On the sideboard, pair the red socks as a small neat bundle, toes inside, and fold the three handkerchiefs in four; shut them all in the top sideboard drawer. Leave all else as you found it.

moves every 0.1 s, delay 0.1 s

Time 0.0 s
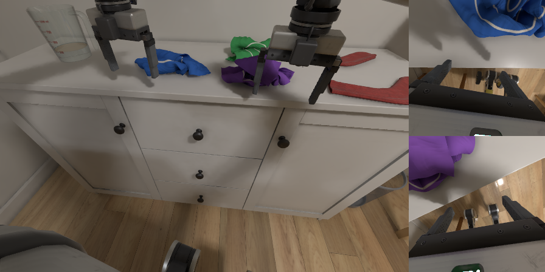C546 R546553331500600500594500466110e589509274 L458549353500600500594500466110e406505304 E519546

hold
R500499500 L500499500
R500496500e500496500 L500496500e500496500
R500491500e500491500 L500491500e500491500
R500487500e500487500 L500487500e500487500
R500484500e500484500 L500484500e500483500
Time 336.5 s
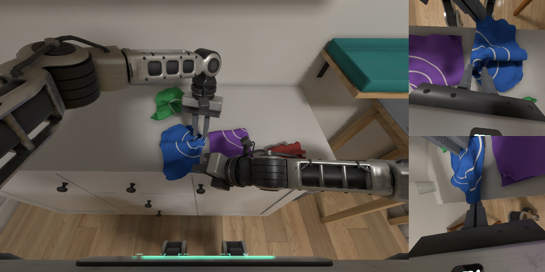C554 R495612301430564533567574497003e604569272 L498610329491593464403500524020e447540307 E500554

L500500500
hold
hold
L498493500500500500510
R500499500 L494486500500499500512
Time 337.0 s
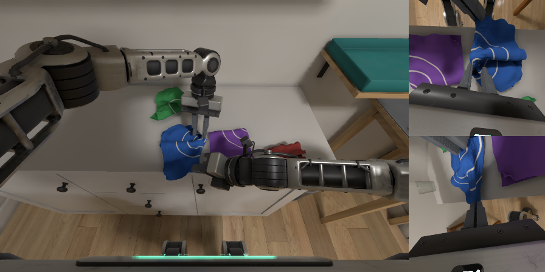C554 R495612301431564533567574498003e604569272 L498610329491593464403500524021e446540307 E500554

R500498501 L485481500500493500500e480486502
R500497502 L477480500500487500503
R500496502 L474480500501484500500
R500495502 L474480500501484500500
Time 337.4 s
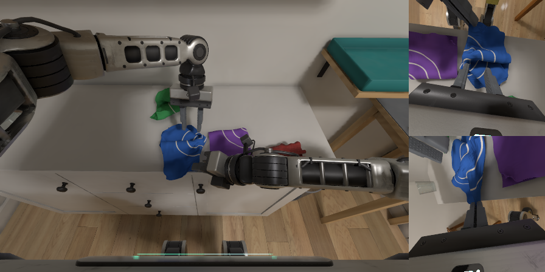C554 R495611301431564533567574498003e604569272 L491602329496593464401500511035e438534308 E500554

R500496502 L474479501501484500500
R500496502 L474480501501484500505
R499496502 L474480501501485500500
R499495502 L475481500500485500500e470487489
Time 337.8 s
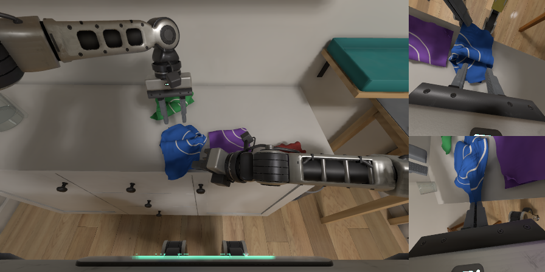C554 R495609302431564533567574498003e604568273 L480593329505594466401500487040e423530305 E500554

R499492503498501499500 L478486498499485499500
R499489505497502497500 L482492496497485498500
R498488506497502495500e493491518 L484496495497485497500
R498487506497502495500 L485495495497484497503
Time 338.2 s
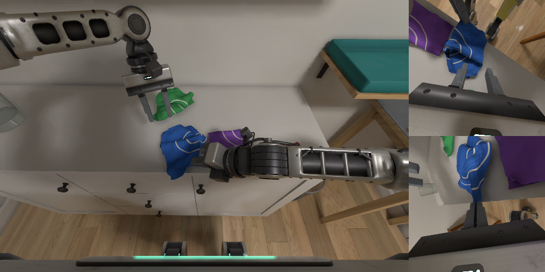C554 R494607304433567533569572494003e603566276 L471588328514593466406502465040e411527300 E500554

R498487506496503495500 L485494495497484497500
R498487506496503495500 L485494495497485497503
R498487506496502495500e494495509 L484496495497485497500e480497485
R499487506497502496500e491490513 L484496495496485498500
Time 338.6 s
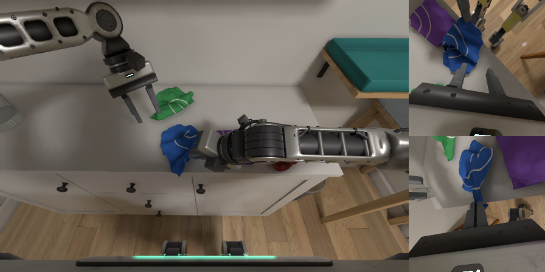C554 R493600306440573531574566488003e599562283 L464586326526591467417504444044e401527294 E500554

R498487505497503496500 L485495495497485497500
R498488506496503495500 L484495495497485497500
R498486506496503495500 L484494495497485497500
R499487506497503495500 L485495495497485497503
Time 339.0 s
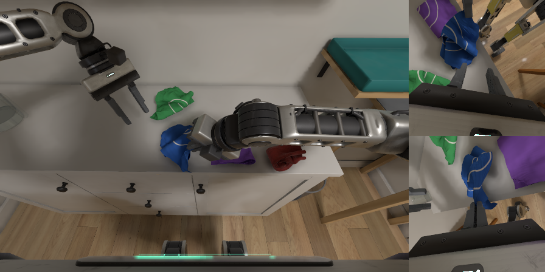C554 R493595309446579529578560482003e595558289 L457583324537588470432504427044e392527286 E500554

R498487506497502495500 L485495495497485497500
R498487506497502495500e493494508 L484495495497484497500e484497479
R498487506496503495500e489486512 L484495495497484497500
R498488506496503495500e490486512 L485495495497485497503
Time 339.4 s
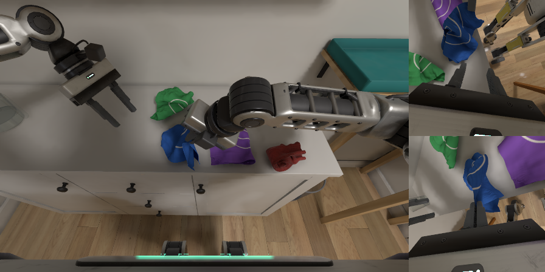C554 R492589311452584527581554476003e590554293 L450582322547585477451503413047e385528277 E500554

R498488507497503495500e489487511 L484495495497485497500
R498487506497502496500 L486494495497485497500
R497487507495504497500 L491498494498485496500
R496488508493506498500 L497501493500486495500
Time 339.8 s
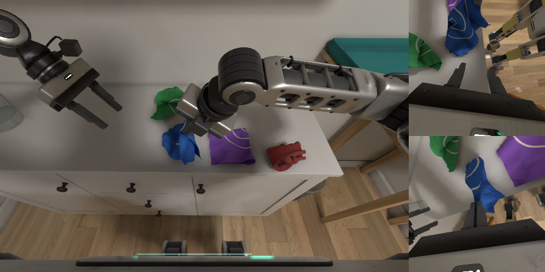C554 R491583314459588524583547470003e586548298 L444579320556582485472501404050e379527267 E500554

R495489509493507498500 L500502492501486494500
R495489509493507498500 L501502492501486494503
R495490508493507498500 L501502492501486494500
R495489509493507498500 L501502492501486494500
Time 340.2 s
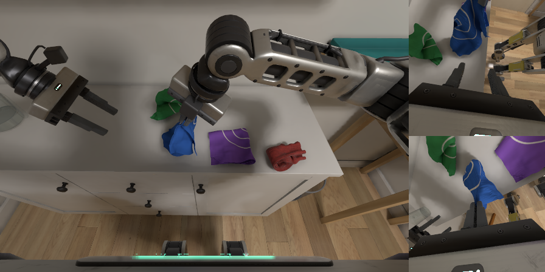C554 R489579318464591518581541457003e580544301 L444580317564577498493504400053e374528256 E500554

R495489509493507498500 L500502492501486494500
R495489509493507499500 L500503492501485494503
R496490509493507499500 L501503492501485494500
R495490509493507498500 L501502492501486494500
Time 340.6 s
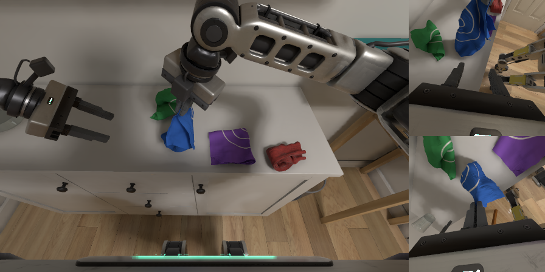C554 R487574321467594512576534445003e575541304 L444581313569571514516505401056e372529245 E500554

R495489509494507498500 L500502492501486494500
R495489509494507498500 L500502492501486494500
R496489509493507499500 L501502492501486494500
R495489509493507499500 L501502492501486494504
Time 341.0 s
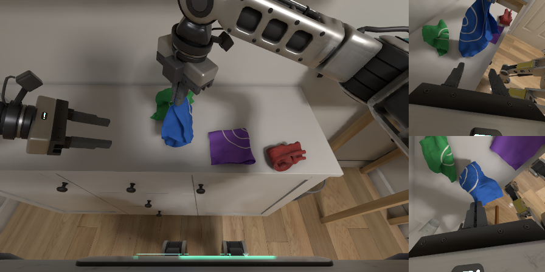C554 R485570325471595506571526434003e569538305 L445582310571564530537504407056e371528234 E500554

R495489509493507498500 L500503492500486494500
R495490508494506498500 L500502492500487494500e501499481
R497494505496504499500 L500502495501492496500e502500488
Le501500496
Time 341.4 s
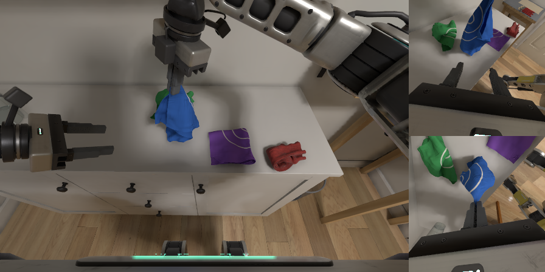C554 R483565329473596499565517426003e563534307 L445583306569558544554500416060e371527225 E500554

L500500500
R500500500
hold
hold
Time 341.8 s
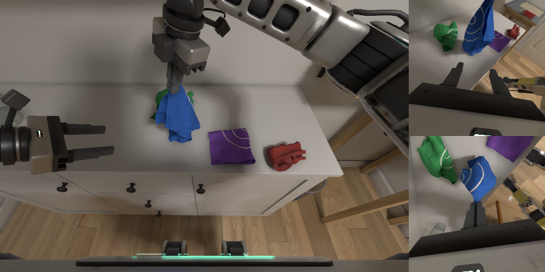C554 R483565329473596499564517425003e563534307 L445583306569557545555501416060e371527224 E500554

hold
hold
hold
hold
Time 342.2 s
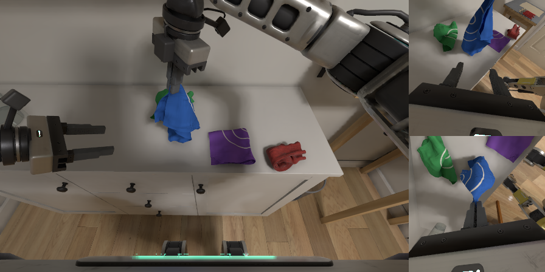C554 R483565329473596499565517426003e563534307 L445583306569557545555501416060e371527224 E500554

hold
hold
L510501507501495499491
L519501513502491498482
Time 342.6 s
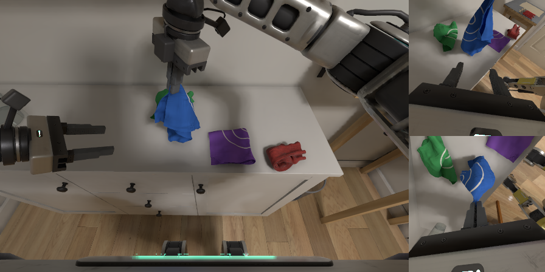C554 R483565329473596499565517426003e563534307 L445583307568557546556501417058e371527224 E500554

L520500513502492498500
L515499510502494498500
L513500508501495498500
L513500508501495498491
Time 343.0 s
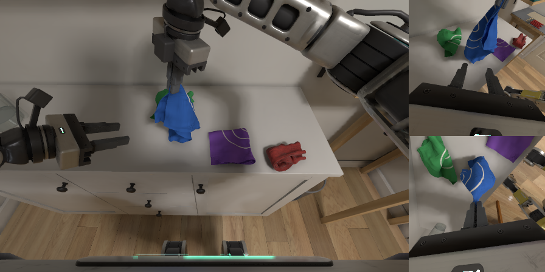C554 R483565329473596499565517425003e563534307 L453583312564554555564501423042e371527232 E500554

L513500508501494498500
L513500508501494498500
L513500509502494498500
L515499512502493498491
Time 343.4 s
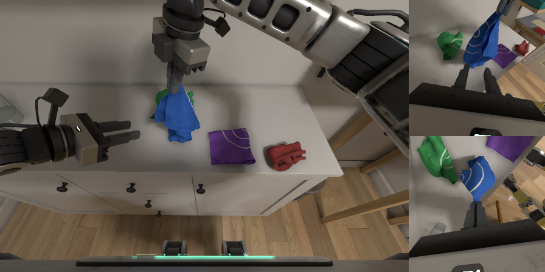C554 R483565329473596499565517426003e563534307 L459583315561551560570501429033e371530239 E500554

L520499514503492497500
L518499512503493497500
L509499507
L501499502500498500500
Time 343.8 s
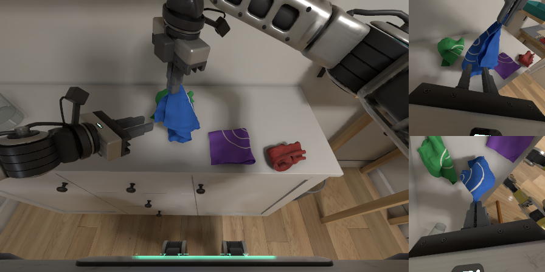C554 R483565329473596499565517425003e562534307 L466583320557547568577500436024e373534251 E500554

hold
hold
hold
hold
hold
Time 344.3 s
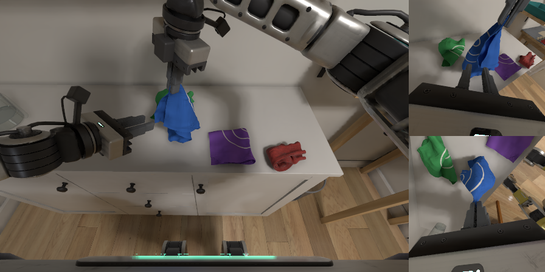C554 R483565329473596499565517426003e563534307 L466583320556547568577500437024e373535252 E500554

hold
L506505505500500500496
L511509510500500500493
L513510513
L512510512e508506522
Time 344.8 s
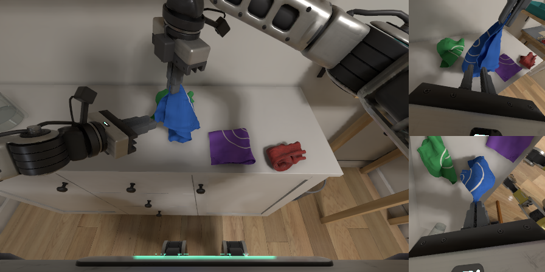C554 R483565329473596499564517425003e563534307 L468585322556547568577500436017e375537256 E500554

L508506507
hold
hold
hold
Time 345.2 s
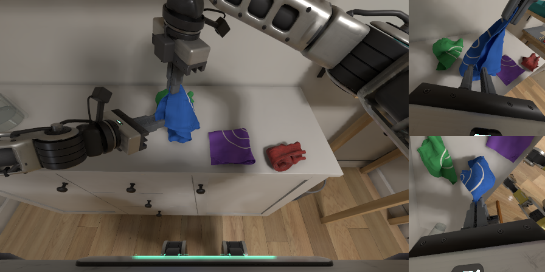C554 R483565329473596499565517426003e563534307 L471587325556547568577500437017e377539262 E500554

hold
L500500500500500500483
hold
hold
hold
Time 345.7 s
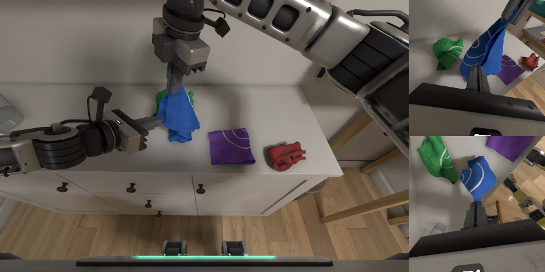C554 R483565329473596499565517426003e563534307 L471587325556547568577500436002e377539262 E500554

hold
hold
R500499500500500500522
R500498500
hold
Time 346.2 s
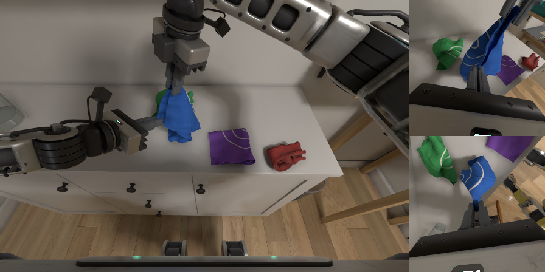C554 R483565329473596499565517426024e563534307 L471587325556547568577500436002e377539262 E500554

hold
hold
hold
hold
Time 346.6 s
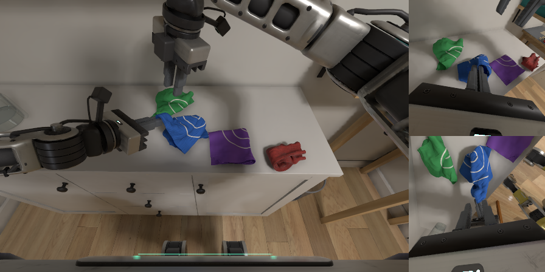C554 R483565329473596499564517425025e562534307 L471587325556547568577500437002e377539262 E500554

hold
R506498500501494499503 L499498500500501500500
R511497500503488497505 L498496500499502500500
R513496500504485496500 L497496500499502501500
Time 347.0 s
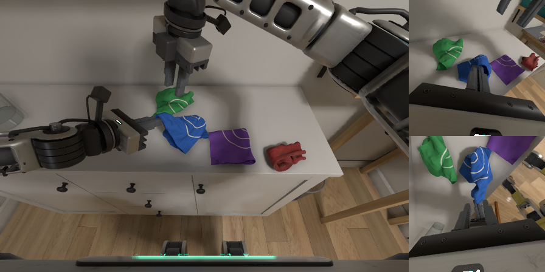C554 R485564329474597498569517430030e563534307 L471587325557547568577500436002e377538262 E500554

R513496500504485496503 L497497500499502501500
R513496500504485496500 L497496500499503501500
R514497499504485496500 L497496501
R514497499503485496500 L497496501499502500500
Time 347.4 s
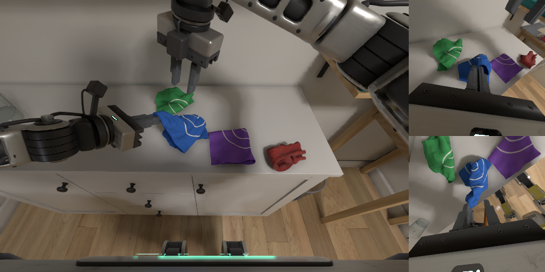C554 R490562329480598499584516448033e565532307 L470585325558549565574500433002e376536260 E500554

R513497500503486496504 L497496500499503501500
R509499500505485498500 L495493500499504502500
R507502499506484499500 L494491500498505503500
R506505498506484500500e512501498 L493489500498506503500
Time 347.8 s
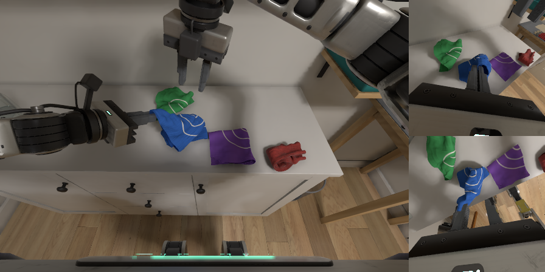C554 R495562329484599502594515469037e568530306 L468583326560551561571501430002e375533259 E500554

R506505498506485501504e513499498 L493488500498506503500
R506504498507485501500e511503498 L493488500498506503500
R506504498507484501500e511504497 L493489501497506503500e499490494
R505504499506484501500 L492489501497506503500e498494493
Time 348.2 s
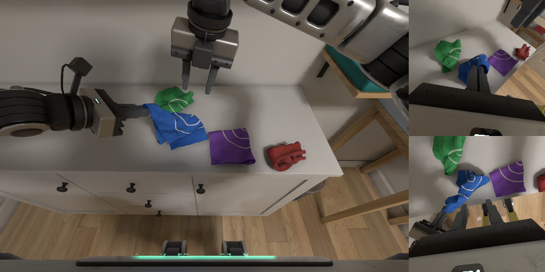C554 R498564328483598508598518493041e573531305 L465577326563555554565502424002e374525256 E500554

R505504499506484500504 L493489500498506503500e498497493
R506505498506485500500 L493488500498506503500
R506505498506485501500 L493489500498506503500
R506504499506484501500 L493488500498506502500
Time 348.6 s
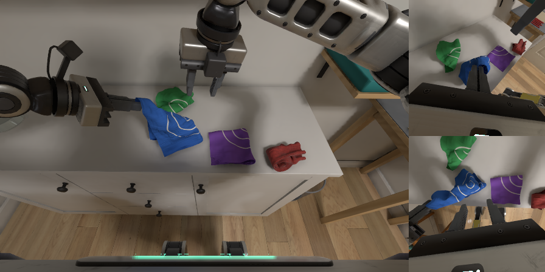C554 R500566327480597512597518518045e578533304 L462573326565560547558501419002e374524254 E500554

R506504498506484501504 L494488500498507502500
R506505498506484501500 L494488500498507503500
R506505499506484501500 L494488500498506503500
R506504499506484500500 L493489500498506503500
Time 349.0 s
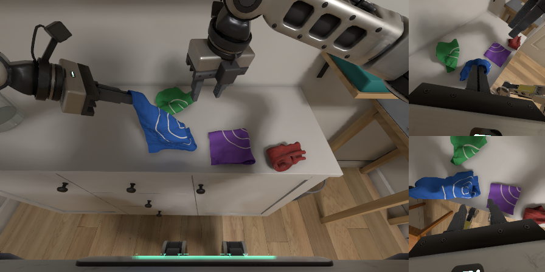C554 R503568326475596516589517542049e583535302 L459568326566564539550501413002e373523252 E500554

R504504498507485501500 L493489500498506503500
R501507498507486503500 L493489500498506503500
R497509499507488506500 L494488500499506503500
R494510499507488507500 L494488500499507503500
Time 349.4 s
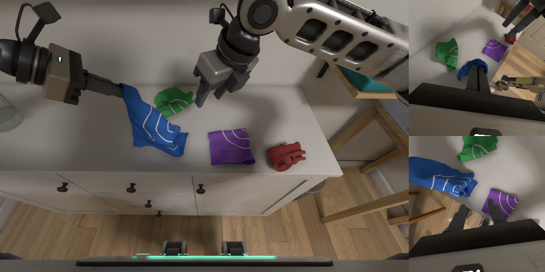C554 R504570326468593519577514562049e588537299 L456563326566568531542501409002e373522253 E500554

R494510498507488507500 L494489500499507504500
R494510499506488507500 L495489500499507504500
R494510499506488507500 L495489500499507503500
R494510499507488507500 L494488501499507503500
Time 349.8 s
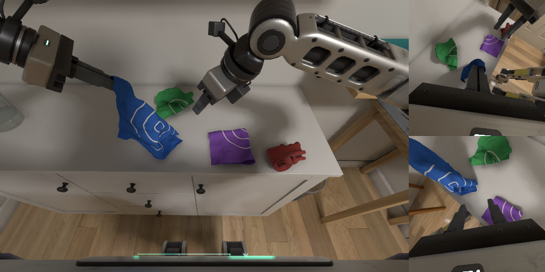C554 R501575325455587521563514576049e593543296 L453558326566572524533501405002e374520255 E500554

R494510498507489507500 L494488501499507503500
R495510499507489507500 L495489500499506504500
R495510499507488507500 L494489500499506504500
R494510498507488507500 L494488500499507503500
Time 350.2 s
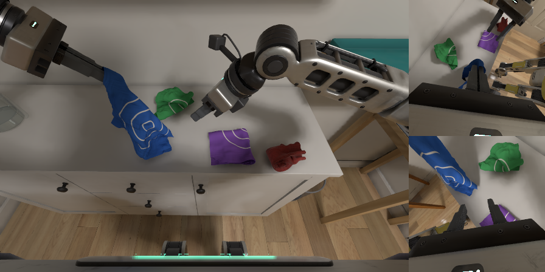C554 R499579325443579521548511587049e597549292 L451553326564575517523502403002e375518257 E500554

R494510499507488507500 L495488500499507503500
R494510499506488507500 L495489500499507504500
R494510499506488507500 L494489500499507504500
R494510499507488507500 L494489500499507503500e505490507
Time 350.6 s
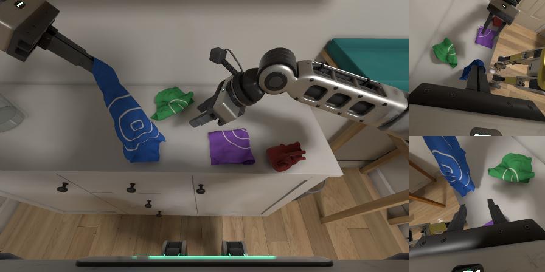C554 R496583324432571517530506595049e599554288 L448548326561579509513501401002e377516260 E500554

R495510499507489507500 L495489500499506503500
R498506499504493504500 L497493500
hold
R499500500 L499500500500501500500
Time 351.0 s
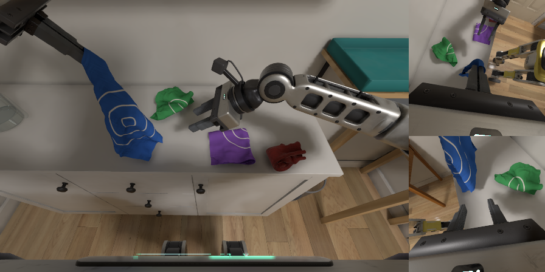C554 R494586324424564513517500599049e600557285 L446544326559581504507500400002e378512263 E500554

hold
hold
hold
hold
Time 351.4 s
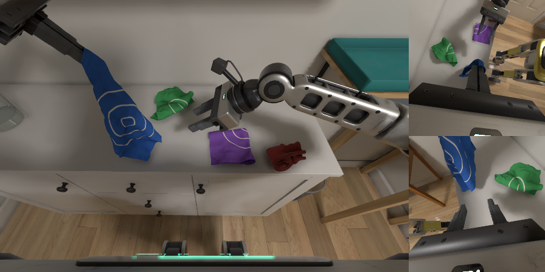C554 R494586324425564513517500598049e600557285 L446544326559581504506500400002e378512263 E500554

hold
hold
hold
hold
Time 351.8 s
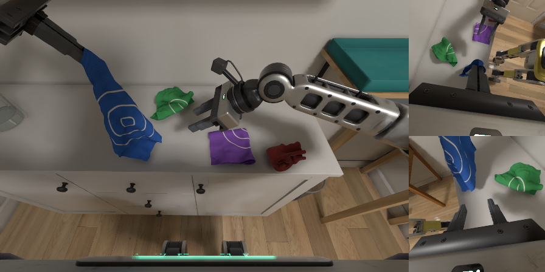C554 R494586324425564513517500598049e600557285 L446544326559581504506500400002e378512263 E500554

hold
R500500500500499500500 L500500499501505501500
R499501500500498500500 L499499498503511503500
R498501500500497500500 L498499498504513503500
